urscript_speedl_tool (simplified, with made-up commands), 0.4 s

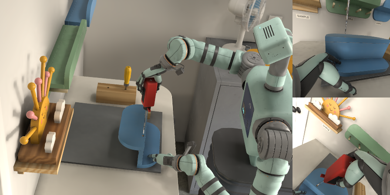R 99 838 1236, -1 99 -13, -100 0 7, 34, tips -2 16 102, 19 59 105, 6 65 106. L 179 1140 1218, -10 63 77, 99 3 10, 52, tips 13 5 105, 13 -83 105, 5 -37 63. Base. Camera 1174, 6 57 82, 99 -11 0

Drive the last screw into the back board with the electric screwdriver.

right: speedl(in_tool([-0.003, 0.001, 0.012, 0.01, 0.01, 0.00]), a=5)
right: rq_move(194)
right: set_thumb([0.000, 0.000, 0.000])
right: set_index([0.000, 0.000, 0.000])
right: set_middle([0.000, 0.000, 0.000])
left: speedl(in_tool([0.000, 0.000, 0.000, 0.00, 0.00, 0.00]), a=5)
left: rq_move(100)
left: set_thumb([0.000, 0.000, 0.000])
left: set_index([0.000, 0.000, 0.000])
left: set_middle([0.000, 0.000, 0.000])
set_base([0.000, 0.000, 0.000])
